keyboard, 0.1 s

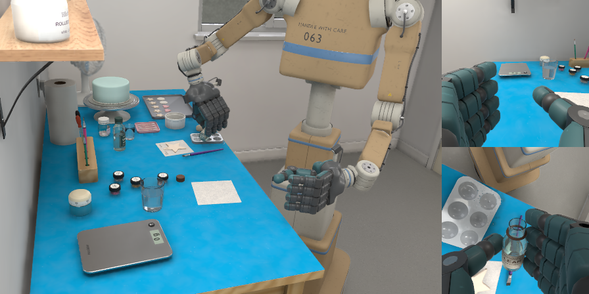R 6 639 1549, 36 92 -13, 62 -34 -71, 30, tips 0 -31 179, 43 25 183, 14 25 183, -14 25 183, -43 25 183. L 235 608 1066, -94 0 -34, -34 1 94, 53, tips 0 41 181, 43 -38 183, 14 -38 183, -14 -38 183, -43 -38 183. Camera 730, 3 42 91, 100 -7 0

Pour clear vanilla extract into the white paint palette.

R> d2 r4 s10 i1 e2 l4 x15
